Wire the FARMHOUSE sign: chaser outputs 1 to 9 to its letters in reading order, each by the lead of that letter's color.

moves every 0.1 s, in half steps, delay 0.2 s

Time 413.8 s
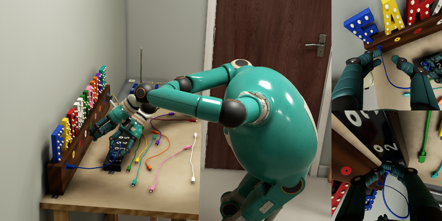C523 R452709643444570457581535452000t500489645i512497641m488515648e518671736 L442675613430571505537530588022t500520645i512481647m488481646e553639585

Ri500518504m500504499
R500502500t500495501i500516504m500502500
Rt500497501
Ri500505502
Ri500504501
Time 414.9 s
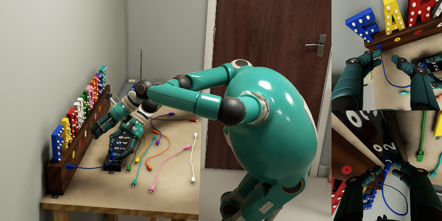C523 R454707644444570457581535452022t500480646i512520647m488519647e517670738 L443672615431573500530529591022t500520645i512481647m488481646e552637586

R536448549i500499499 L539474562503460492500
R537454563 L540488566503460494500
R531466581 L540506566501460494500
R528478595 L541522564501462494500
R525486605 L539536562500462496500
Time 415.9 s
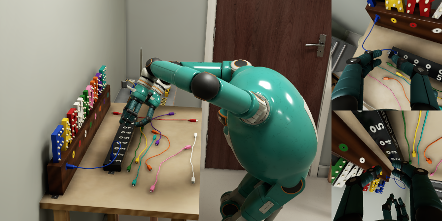C523 R469689682443570456580535452022t500480646i512519646m488519647e509666781 L463676645455579459466527590022t500520645i512481647m488481646e531623606

R522490612 L525580540496462504500e445510574
R522490612 L519586534494462503500
R523488610 L512582523494460505500
R523492610 L507582515492462505500
R522492598 L503566506492466505500
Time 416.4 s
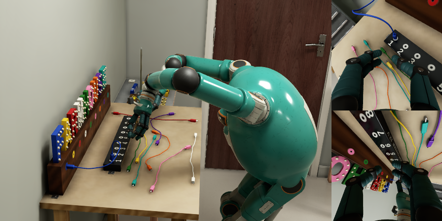C523 R476687713443570456580535452022t500480646i512519646m488519647e518665810 L471696655471576442436529571022t500520645i512481647m488481646e516626625

R518494576 L500544504494474505500
R510496545500500498500 L500522502498484504500
R502498518
hold
hold
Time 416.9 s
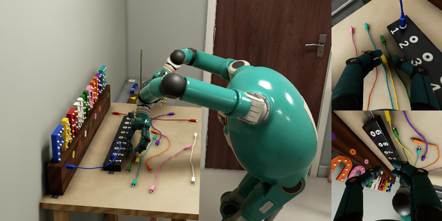C523 R481685735443570456580535452022t500480646i512519646m488519647e533663831 L472711657485571431418530548022t500520645i512481647m488481646e507636636

R500500500
hold
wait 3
L504510496
L508522495
L508528495
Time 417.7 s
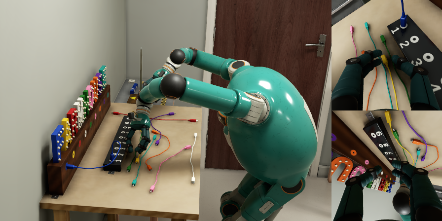C523 R481685736444570457580535452022t500480646i512519646m488519647e533663831 L472711657485571431418530548022t500520645i512481647m488481646e507636636

L506528497
L502524498
L500518498
L500508500e499496506
Lt500501500e499496508
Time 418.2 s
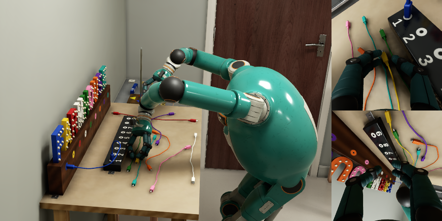C523 R481685736444570457580535452022t500480646i512519646m488519647e533663831 L474718656485571431418530548021t500519645i512481647m488481646e506639636

hold
Lt500502501
Lt500498501i500505500m500504500
L500502498t500496501i500506500m500505500
L501502494t500496500
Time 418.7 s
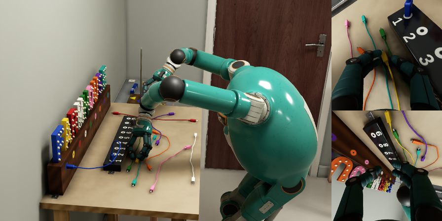C523 R481685736444570457581535452022t500480646i512519646m488519647e533663831 L474718656485571431418529548020t500519645i512481647m488481646e506638637

L503502494t500495500i500506500m500505500
L502502498498500500500t500495500i500506500m500505500
Lt500495500i500506500m500505500
L500500500t500499500i500506500m500502500
Lt500501500i500506500m500501500
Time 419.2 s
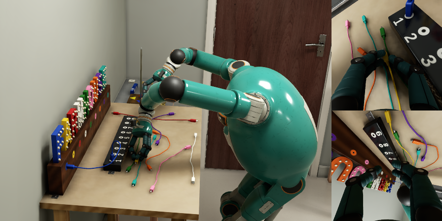C523 R481685736444570457580535452022t500480646i512519646m488519647e533663831 L474718655485571431418530548007t500512646i512490647m488487647e506638636

Li500506499
Lt500498499i500502499m500502499
Lt500486494i500509495m500511496
R500500500502500500500 Lt500475487i500516491m500520491
R502500504508496503500 L504494500t500470481i500521487m500526487
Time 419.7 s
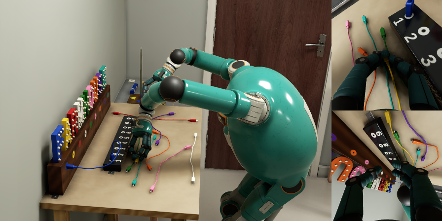C523 R481685736444570457580535452022t500480646i512519646m488519647e533663831 L474718655485570431418530548003t500512646i512497646m488487647e506638636

R503500508514494505500 L510482501i500518489
R507500517523490508500 L517464508500502500500
R510500523531488511500 L523448516500504500500t500474483m500527486
R514500529533486509500 L523436530500516500500
R515502535533486509500 L520430544500528500500e525434518
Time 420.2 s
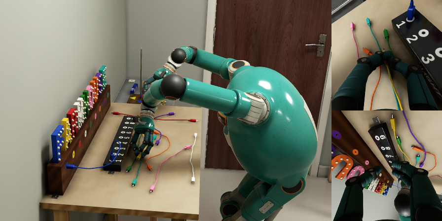C523 R481685739442573463581545462022t500480646i512519646m488519647e533661831 L477713656484570431418530549000t500506643i512504643m488486647e507636636

R515502537536486507500 L515432554500534500500e526432526
R517502538536484507500 L511434559500536500500e522448524
R515500535534484505500 L507438561500536498500e518462520
R513500535534484505500 L505440563500536500500e516466519
R515502535534484503500 L502444566500536500500e516468521
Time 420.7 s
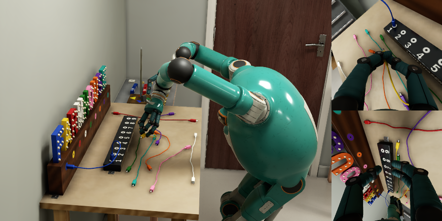C523 R486685749441578479580559490022t500480646i512519646m488519647e535655832 L481695669466571438435530570000t500506643i512504643m488486647e513622639

R515502535536484501500 L500444568500538500500
R515502535536484501500 L498446568500538500500
R515500535534484501500 L496444566500538500500e509484511
R515500535534484499500 L494444564500538500500
R515502535534484497500 L492442564500536500500
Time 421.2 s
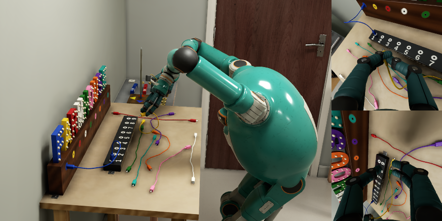C523 R489686758440580496578559521022t500480646i512519646m488519647e537651833 L480680688447571453462530588000t500506643i512504643m488486647e517614645

R515502535535484495500 L492442564500536500500
R513500535535484495500 L490442563500538500500
R513502535533484495500 L489442561500538500500
R515502535533484493500 L489442561500538500500
R515502537535484491500 L489440559500538500500
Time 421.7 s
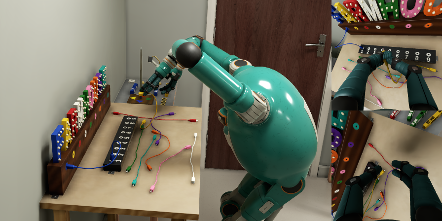C523 R493686768442581513574545550022t500480646i512519646m488519647e539647834 L478665705434571474495530595000t500506643i512504643m488486647e520610647

R515502537535484491500 L487438559500538502500e500500502
R515502535533484491500 L485440559500538502500e486516503
R515502535533484489500e512478501 L483440559500538500500e485516507
R513502535531486487500e514468499 L483440557500536500500
R513500535531486487500e516464499 L487438557500536500500
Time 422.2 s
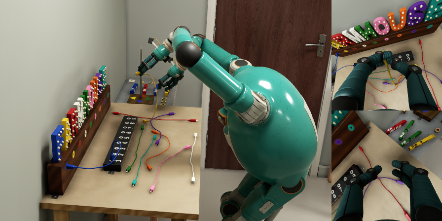C523 R497687779445578529567521571022t500480646i512519646m488519647e541645835 L474649722429571498528530591000t500506643i512504643m488486647e520609648

R515500535531486485500e516464499 L493438558500530500500
R515502535531486485500e514468497 L501438556500522500500
R513504531532486483500e510468497 L517440554500512502500
R510502527530486482500e507468491 L538442547e510490549
R508500519523488486500e503472488 L559456533
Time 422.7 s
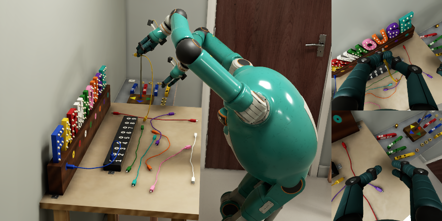C523 R501687789450574545558489581022t500480646i512519646m488519647e545637835 L473632738432571517551530581000t500506643i512504643m488486647e520608655

R505500510517492489500e499478488 L573472516
R502500504e499486492 L584484501502500500500
L587498491
R500500500500500500500 L577502487
L563506485
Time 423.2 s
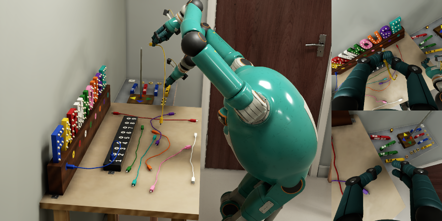C523 R503687792454571554549470582022t500480646i512519646m488519647e546630833 L491623743431570518552530580000t500506643i512504643m488486647e525603662

L545506488
L527504492
L512502497
hold
hold
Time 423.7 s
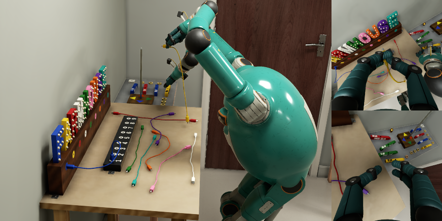C523 R503687792454571554549470582022t500480646i512519646m488519647e546630833 L504624740431570518551530580000t500506643i512504643m488486647e528600659

hold
hold
hold
hold
hold
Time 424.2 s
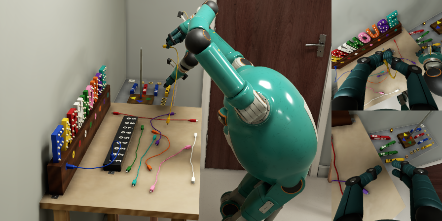C523 R503687792454571554549470582022t500480646i512519646m488519647e546630833 L504624740431571518551530580000t500506643i512504643m488486647e528600659

hold
hold
hold
hold
hold
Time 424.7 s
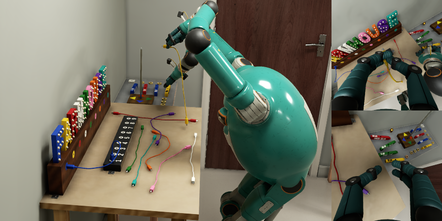C523 R503687792454571554549470582022t500480646i512519646m488519647e546630833 L504624740431571518551530580000t500506643i512504643m488486647e528600659

hold
hold
hold
hold
hold
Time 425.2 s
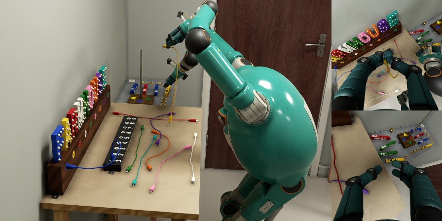C523 R503687792454571554549470582022t500480646i512519646m488519647e546630833 L504624740431571518552530580000t500506643i512504643m488486647e528600659

hold
hold
hold
hold
hold
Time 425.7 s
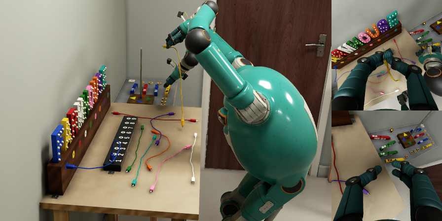C523 R503687792454571554549470582022t500480646i512519646m488519647e546630833 L504624740431571518552530580000t500506643i512504643m488486647e528600659

hold
hold
hold
hold
hold
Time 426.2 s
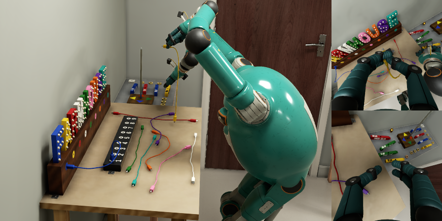C523 R503687792454571554549470582022t500480646i512519646m488519647e546630833 L504624740431571518551530580000t500506643i512504643m488486647e528600659

hold
hold
hold
hold
hold
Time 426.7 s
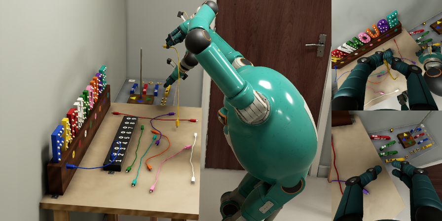C523 R503687792454571554549470582022t500480646i512519646m488519647e546630833 L504624740431571518551530580000t500506643i512504643m488486647e528600659

hold
hold
hold
hold
hold
